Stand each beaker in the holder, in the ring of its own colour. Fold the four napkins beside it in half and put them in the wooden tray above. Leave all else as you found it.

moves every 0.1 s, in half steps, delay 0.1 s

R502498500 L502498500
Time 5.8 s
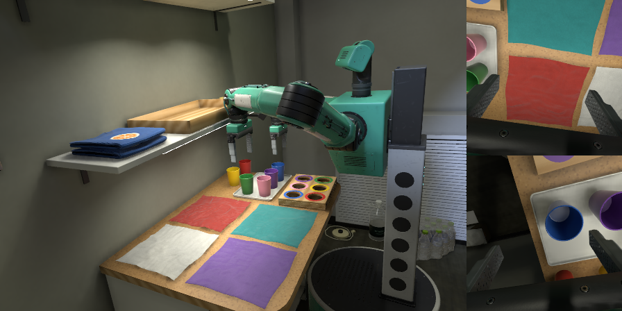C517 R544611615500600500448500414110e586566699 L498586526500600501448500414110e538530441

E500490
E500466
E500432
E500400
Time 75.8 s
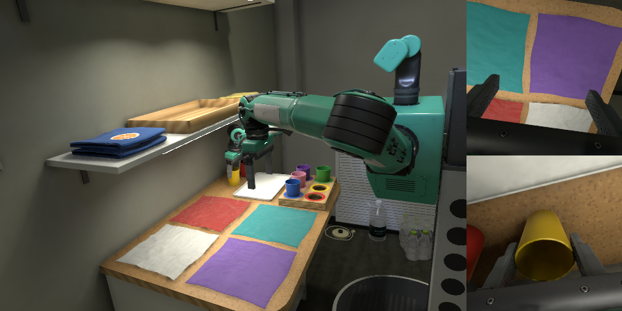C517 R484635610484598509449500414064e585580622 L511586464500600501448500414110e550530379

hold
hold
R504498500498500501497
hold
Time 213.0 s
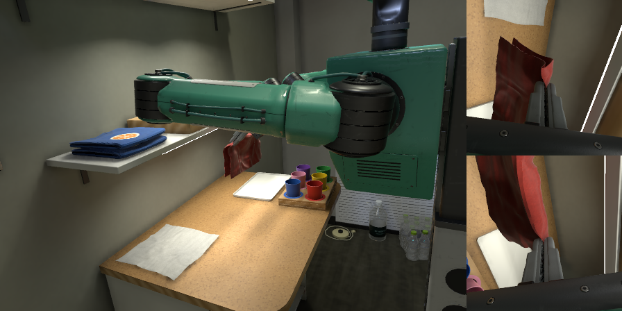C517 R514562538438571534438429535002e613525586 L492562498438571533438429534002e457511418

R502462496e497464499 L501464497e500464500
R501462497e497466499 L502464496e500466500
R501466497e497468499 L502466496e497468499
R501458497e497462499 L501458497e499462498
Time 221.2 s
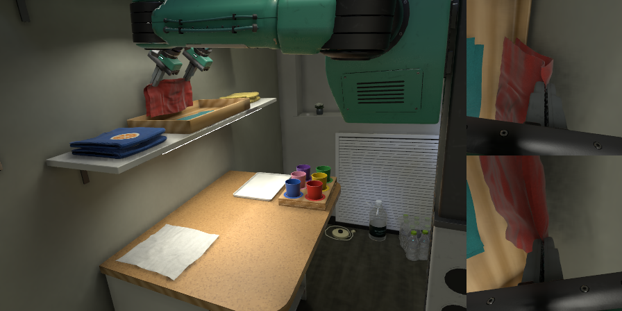C517 R447513578441574532435433535002e572485576 L425512537441575532434433536002e461476426

R504500495 L504500495
R506502494 L506504494
R508506493 L508508493
R509510492 L509512492
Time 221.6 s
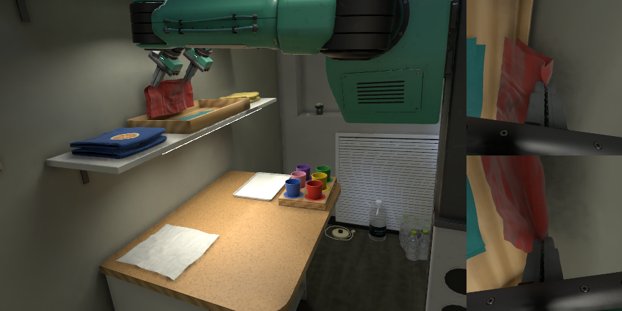C517 R448514577441574532435433535002e572485577 L426513537441574532434433535002e461476425

R513516490 L513516490
R514520489499500498500 L514520489
R514520489 L516520488
R516520488 L516520488500502500500
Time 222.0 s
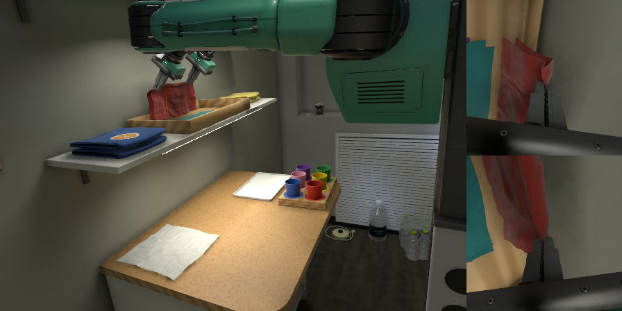C517 R450519576441575532435433536002e574487578 L428518535441574532435433535002e460479424

R519520489 L516520488e497508495
R519518489 L519520489e498508497
R519518489 L521518488e498508497
R519520486501500502500 L521520485
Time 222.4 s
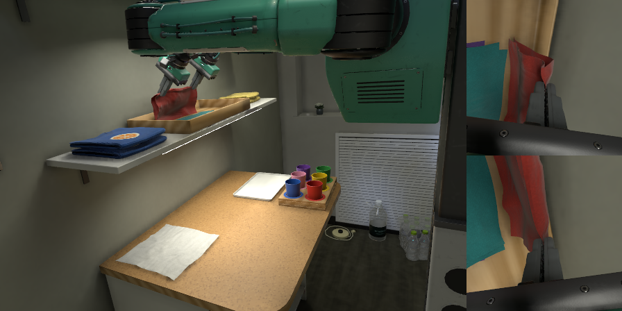C517 R454523574441575532434433536002e578489579 L432522533441574532435433536002e459480422

R519518486 L519520486
R521518485 L519520486
R521518485 L521520485501500502500
R522520486e512504504 L521520485
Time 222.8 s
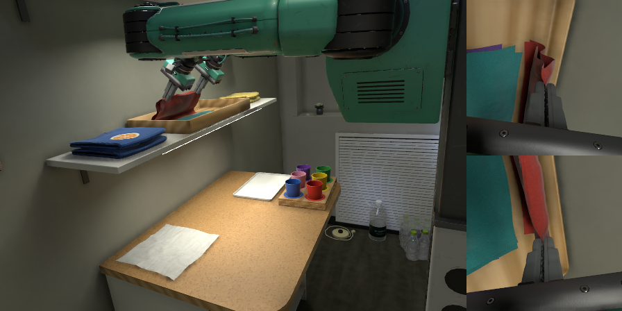C517 R458528572441574532435433535002e581491580 L436527531441574532435433536002e458482420

R522520486 L522518486
R519516486503500501500 L521516488e499508498
R519514486 L519514486e498506497
R519516486 L519516486e499506498
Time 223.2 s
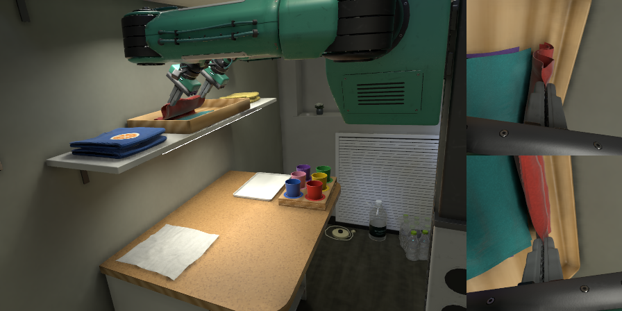C517 R462532570441573533435432535002e584492581 L440531529441574532435432536002e457484419

R519516486 L521518485
R519514486 L519516486
R521512488 L519514486
R521514488 L521512488
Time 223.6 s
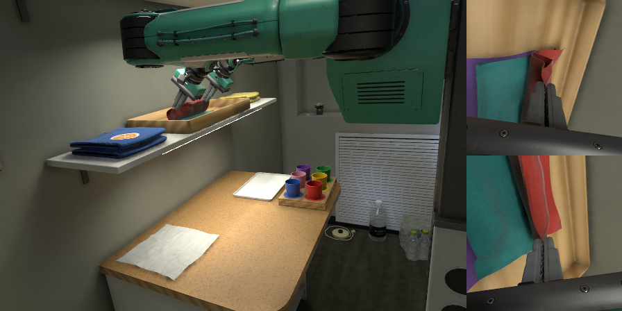C517 R467536567441573533435432535002e587494582 L445535526441574532435432536002e457485418

R521512488 L521512488
R519512486 L519514486
R518512487 L518512487
R514510489 L514510489
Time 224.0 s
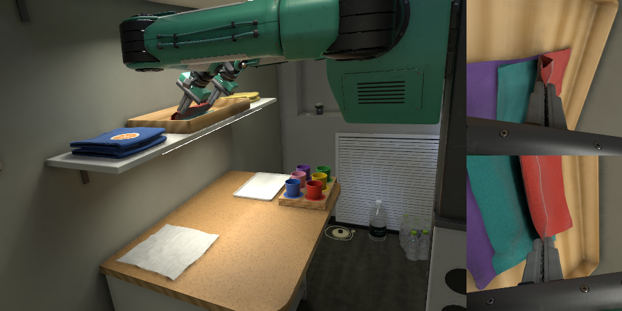C517 R470539565441573533435432535002e590495583 L448538524441574532435432536002e456487417

R511506491 L511506491
R508504493 L508504493
hold
L501500495
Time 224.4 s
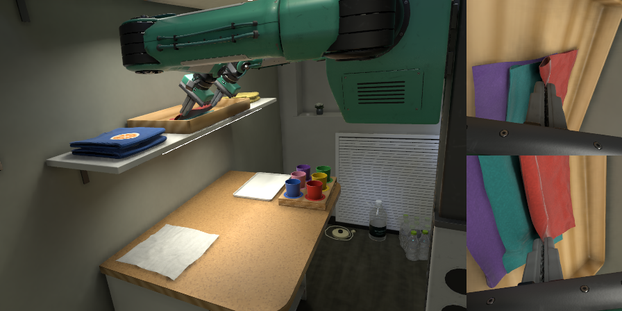C517 R472540564441573533435432535002e591496583 L450539524441574532435432536002e456488417

hold
hold
R502498496500500500514 L501498497501500502514
hold
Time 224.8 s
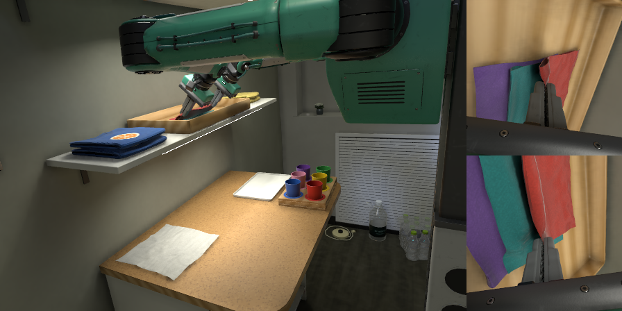C517 R472540564441573533435432535016e591496583 L450539524440573532436432535005e456488416

hold
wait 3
R502494496 L502496496
R504492495 L506492494
R508488493 L509488492
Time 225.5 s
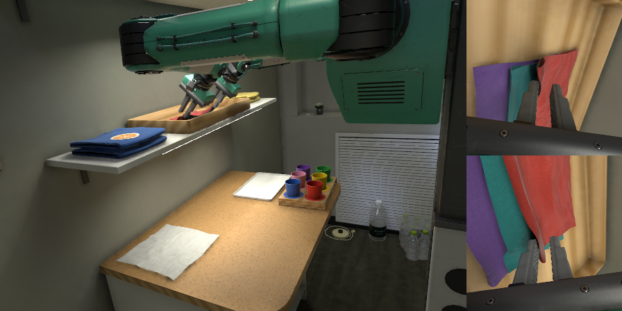C517 R472540564441574533435432535016e591495583 L450539523440573533436432535016e456487416

R511486491 L511486491
R511484491 L513484490
R513482490500500500504 L513480490502500499504
R516476488 L514478489
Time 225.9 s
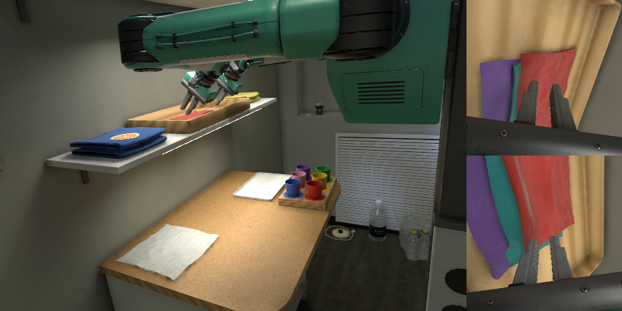C517 R475537563441574533435432535020e593494583 L453536522440573533436432535020e456486416

R518474487500500500505 L518474487500500500504
R521472485 L522472486
R521474485 L522472486
R517478490 L518480487
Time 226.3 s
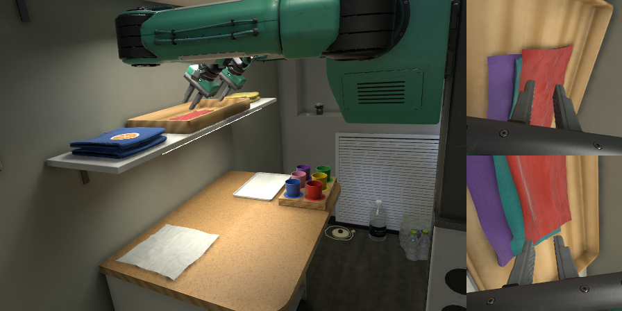C517 R479532561441574532435432535025e596492584 L457531520440573533436432535024e455483415

R512486493 L510486489e501490502
R506492494 L504492495e501492502
L502496496500500500503
hold
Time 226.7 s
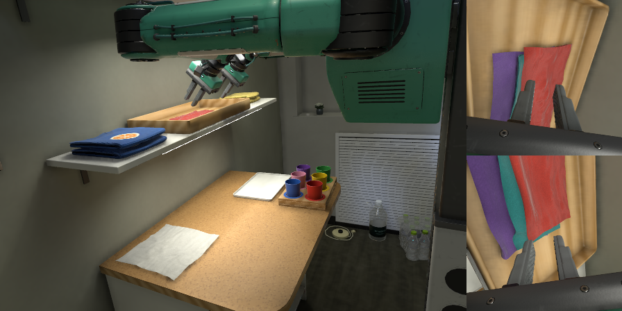C517 R480530560441574533435432535025e597492584 L458529519440573533436432535027e456481415

L501498497
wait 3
R504496491500500500503 L506498491499500498500
R511496484498500497506 L511496484500500496503
R518494472496500493500 L518494472498500492500
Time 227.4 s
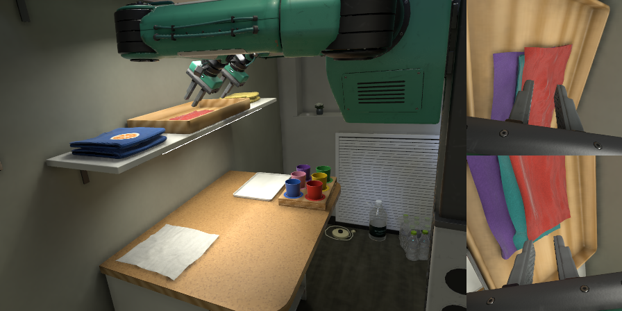C517 R481530559441574532435433535031e597491584 L459529518441574532435433536027e455481414

R527492463495500491504 L524492459495500491506
R534490449494500487500 L534490449493500488500
R542488442492502484505 L540488443492500484505
R545488435491502482500 L542488435491500482500e490490464
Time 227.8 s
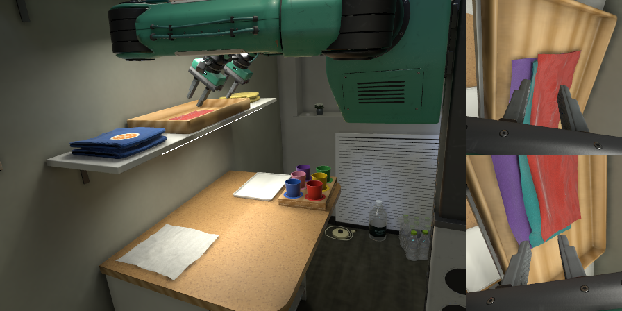C517 R487529551447580529430439538040e595490584 L465528510447580529430439538041e453481408

R546488432490502483503 L543490432490500483503
R538492428490500483500 L536494429490500483500
R528498427491500482500 L528498427490500480500
R514504423491500482500 L516504422491500482500
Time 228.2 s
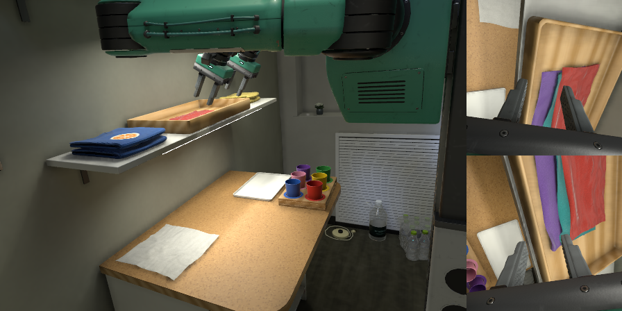C517 R496527535459588523423453543043e589487583 L473526494460589523422454543043e451480399

R507506419490500483500 L505508420490502483500
R501510417491500485500 L501512417490502483500
R498512417492500484500 L498512417490500483500
R497514418492500484500e425496469 L498512417491500485500
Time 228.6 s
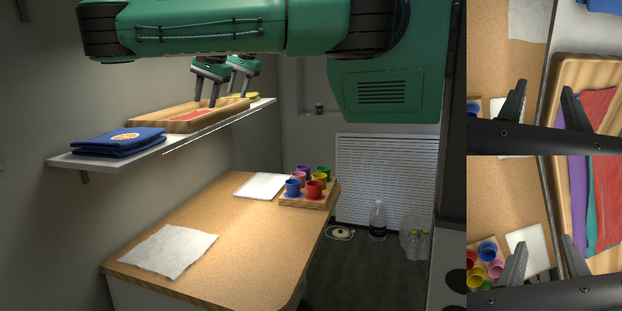C517 R496529520469593517418464546043e575487578 L474529479470594518418465546043e449483384

R497512418491500485500e428496466 L497512418491500485500
R497512418491502485500e432504464 L496514416490500483500
R497512418490500483500e431510460 L496514416490500483500
R497512418490500483500 L497512418491500485500
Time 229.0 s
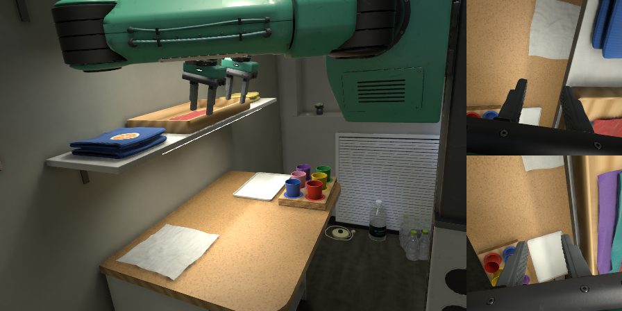C517 R495532502481597511415478548043e560487570 L472532462481598511415478548043e449485366

R498512419491500485500 L498512419491500485500
R498512419491500485500 L499510421491500485500
R498510424492500486500 L500510423491500485500e517504429
R498508436493500488500 L500510434492500486500e516502439
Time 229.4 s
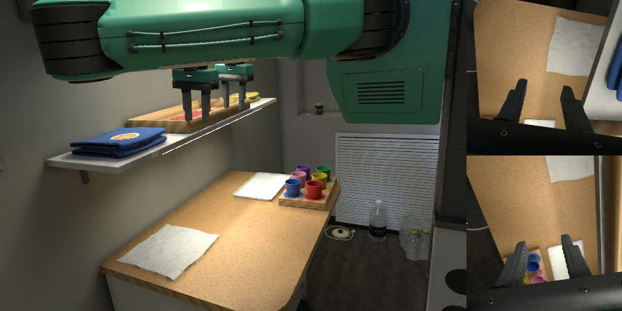C517 R494535485493600504413492549043e547490560 L471534444493600505413491549043e453487350

R501508448494500490500 L501508448494500490500
R503506466496500493500 L501504467496500493500
R502502480498500497500 L500500481497500495500
L502498492
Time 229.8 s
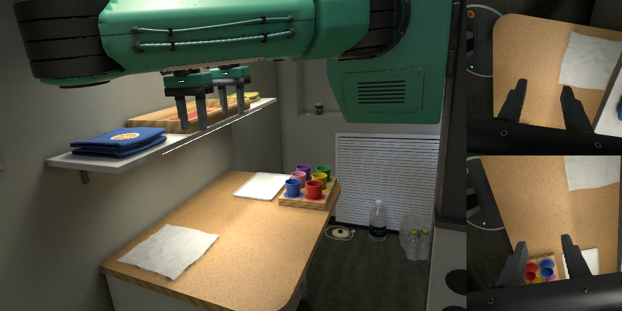C517 R494537475499600501413499549043e541491554 L470536434500600501413499550043e456488342

L503498498
R503498501498500501500
hold
hold
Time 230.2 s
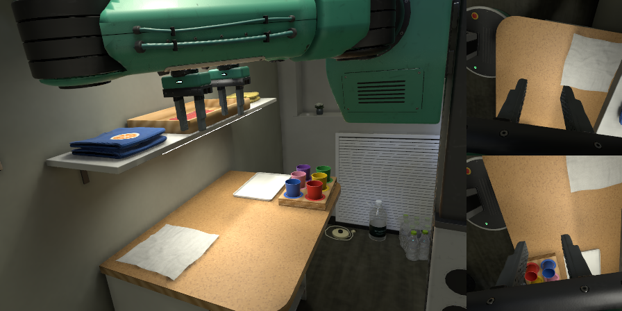C517 R493537474500600500413500549043e541492554 L470536433501600500413501550043e456488341

hold
R504498502 L504498502
R508498505 L506498506
hold
hold
